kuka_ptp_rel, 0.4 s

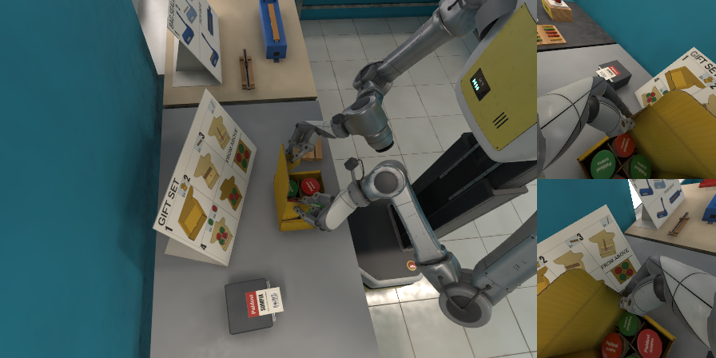R joints 21 14 -55 119 -19 -101 141, 552 -29 983, 56 50 -66, 44 -85 -28, 0, tips 17 42 134, 18 58 135, 7 49 68, -11 46 60. L joints 16 27 -50 127 -13 -96 141, 553 124 984, 57 -51 -65, -45 -85 27, 0, tips 17 -42 134, 19 -58 136, 7 -49 67, -11 -47 60. Torso joints 833. Base. Camera 708 416 1734, -10 -45 -89, -99 12 5

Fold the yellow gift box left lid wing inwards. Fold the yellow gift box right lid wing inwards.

R: PTP_REL {A1 0.92, A2 -0.66, A3 -0.24, A4 -0.59, A5 0.71, A6 -1.14, A7 0.67}
R: GRIP(0.2)
R: SET_index({index_x 0.5, index_y -1.0, index_z 0.3})
L: PTP_REL {A1 0.83, A2 -1.01, A3 0.05, A4 -0.34, A5 0.94, A6 -1.56, A7 -0.25}
L: SET_thumb({thumb_x -1.2, thumb_y -0.6, thumb_z -0.5})
